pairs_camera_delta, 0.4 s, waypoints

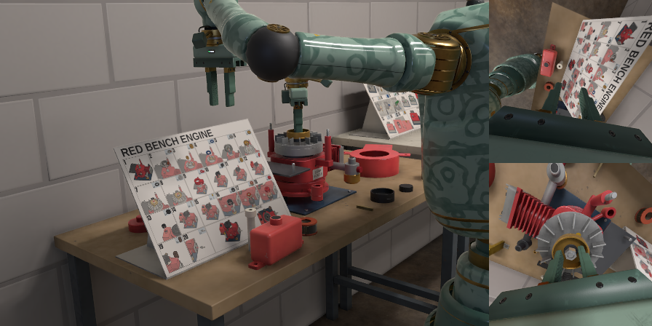R 156 -99 1595, 5 97 24, 0 24 -97, 29. L -49 -137 1200, 5 97 25, -80 -11 59, 34. Base. Camera 1263, -5 -97 -24

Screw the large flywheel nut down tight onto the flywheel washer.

R: position x=+0 y=+0 z=+0 rotation rx=+0.2 ry=+1.4 rz=+0.3 grip=-29 | L: position x=+0 y=+0 z=+0 | base forward=+0 left=+0 turn_left=+0.0
